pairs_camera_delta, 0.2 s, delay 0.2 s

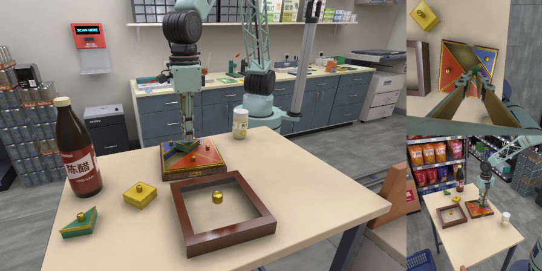R -54 -2 772, 1 90 44, -24 -42 87, 14. Base. Camera 425, -1 -90 -44

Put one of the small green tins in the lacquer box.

position x=+3 y=+15 z=+11 rotation rx=-0.1 ry=+0.0 rz=+0.0 grip=-14 | base forward=+0 left=+0 turn_left=+0.0
